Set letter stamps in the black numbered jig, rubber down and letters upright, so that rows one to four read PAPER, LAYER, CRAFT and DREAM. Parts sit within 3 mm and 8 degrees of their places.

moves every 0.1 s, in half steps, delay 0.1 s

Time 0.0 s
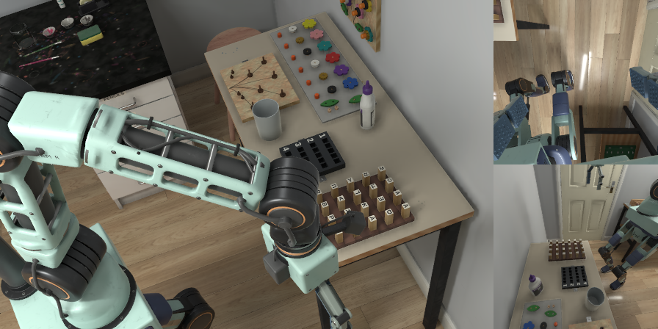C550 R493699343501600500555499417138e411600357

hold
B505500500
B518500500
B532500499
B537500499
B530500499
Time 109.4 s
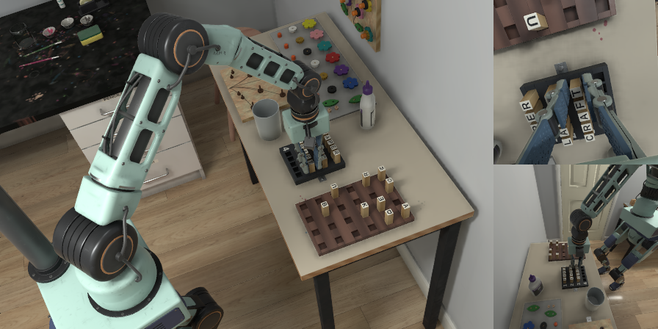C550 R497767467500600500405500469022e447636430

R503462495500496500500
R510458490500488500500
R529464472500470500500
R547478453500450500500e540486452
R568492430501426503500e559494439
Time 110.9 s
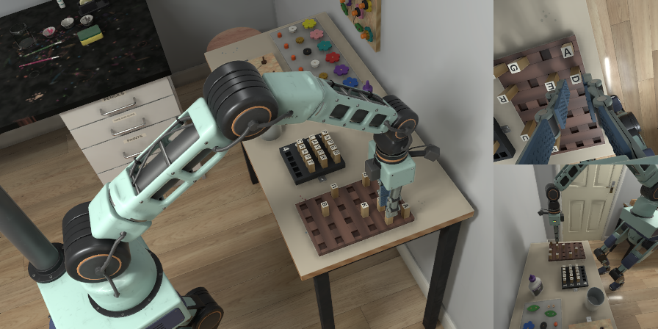C550 R538760425500600500530500404022e476638393

R500532500
R500526500
R499518502
R499508502
R500502500
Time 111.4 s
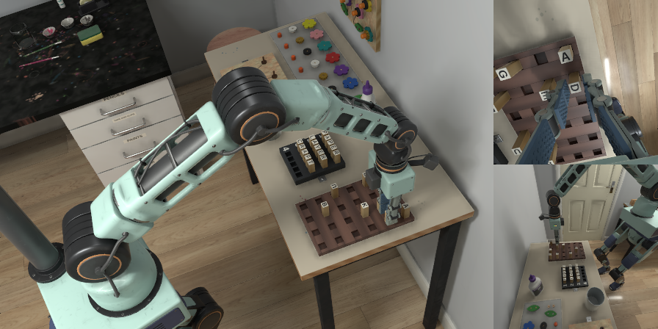C550 R538767425500600500530500405022e478642394

hold
R500500500
R500500500500500500485
hold
hold
hold
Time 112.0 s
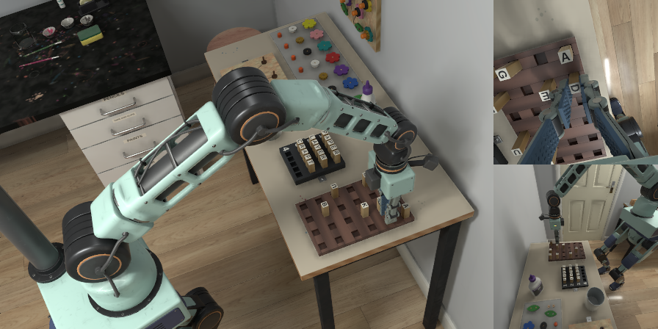C550 R538767424500600500530500405014e478642394

hold
hold
R500498500
R500484500
R499468502
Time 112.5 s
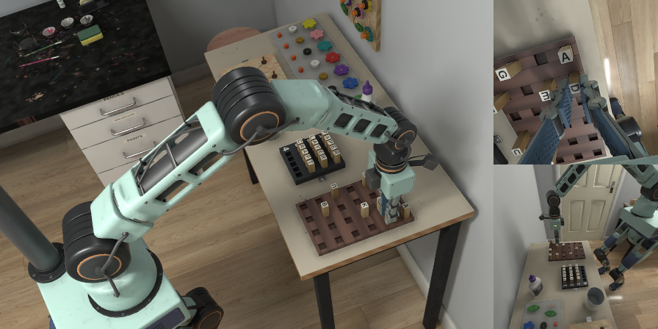C550 R538767424500600500530500405013e478642394

R497450505500496500500
R490440510500490500500
R475444526500478500500
R455460547499464502500
R435480569499448502500
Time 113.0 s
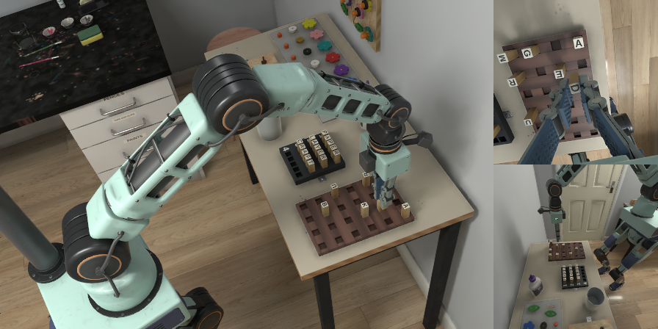C550 R534753429500600500542500409013e473634393

R419494585500434500500
R407500596502426501500
R406500598501424503500
R405500599502422501500
R403500601502422501500e484502533
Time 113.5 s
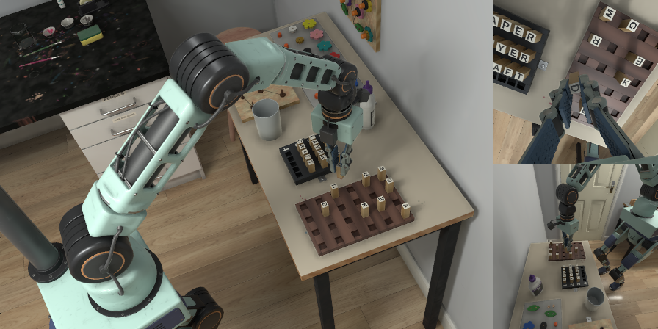C550 R511752453500600500588500453013e466629400

R405500599502424501500e487508537
R411504594502428501500e489514541
R420514584502434501500e492520543
R435528567500446500500e496528541
R457538545500464500500
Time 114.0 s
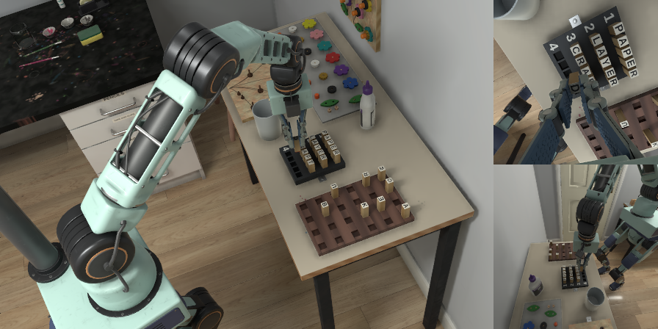C550 R488754478500600500598500518013e462632411

R476540525502482501500
R489534509502492501500
R499526502
R500514500
hold
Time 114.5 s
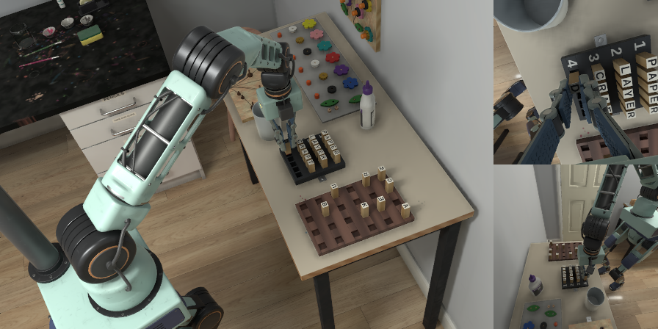C550 R483763483500600500595500531013e462638418

hold
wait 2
R500502500
R502506501
R502510501
R499510502
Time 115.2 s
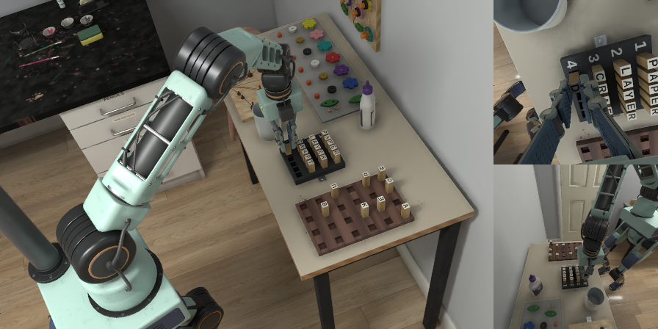C550 R483764483500600500595500531013e463639418

R499510502
R500510500
R500510500
R500508500
R500508500
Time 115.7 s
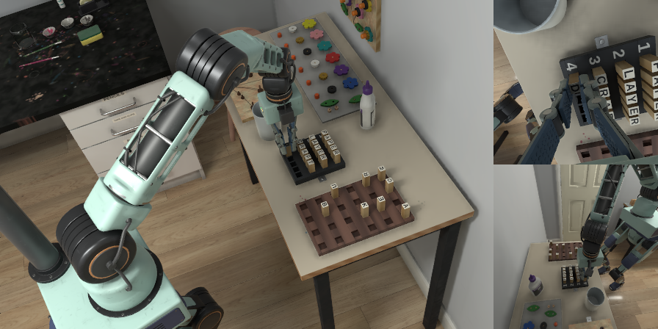C550 R483766483500600500595500531013e463641419

R500508500
R500506500
hold
hold
R500500500
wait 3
R500500500500500500510
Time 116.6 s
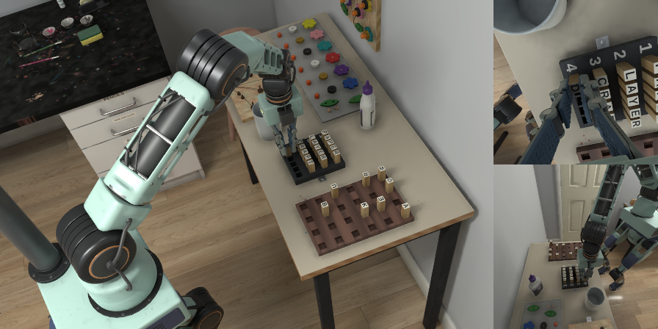C550 R483767483500600500595500531013e463641419

R500500500500500500509
hold
hold
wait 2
R500490500
R500478500
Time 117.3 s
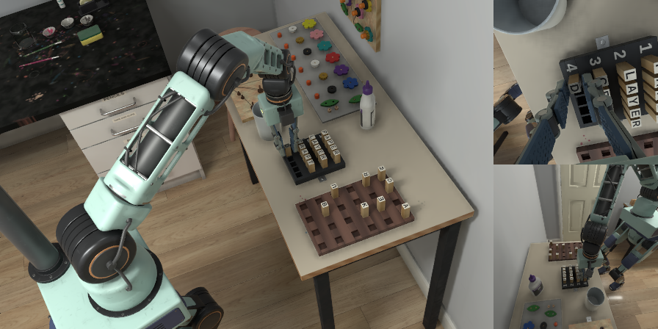C550 R483767483500600500595500531022e463641419

R501464498
R504458498
R516464491
R532478481
R559490463
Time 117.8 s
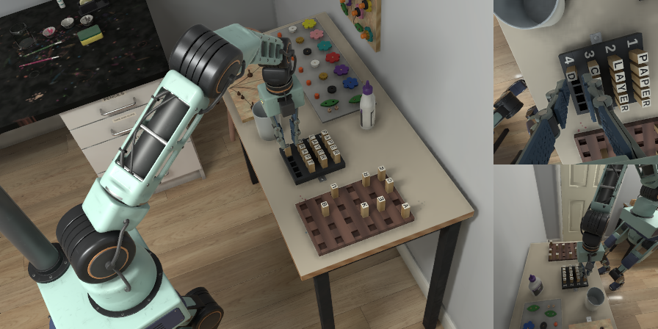C550 R485758482500600500595500531022e462636416

R583498450
R604502438
R613502432
R612500429
R607500433
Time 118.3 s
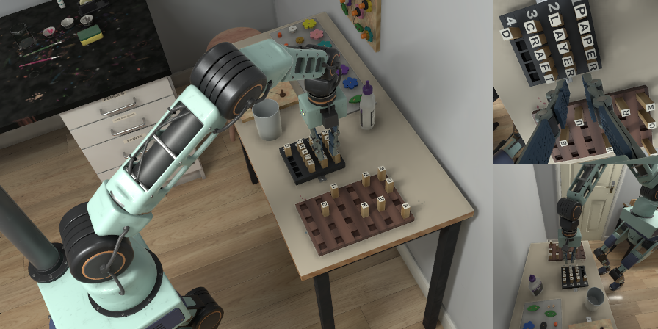C550 R511757466500600500595500531022e471639406

R590506443
R570510458
R543520476
R520528489
R505532496
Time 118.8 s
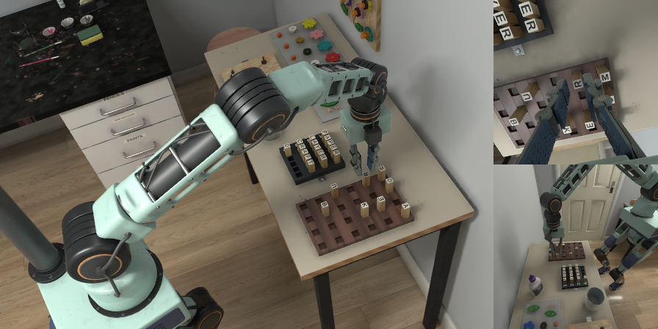C550 R530760454499600500595501531022e479646398

R500532500
R500526500
R500518500
hold
hold
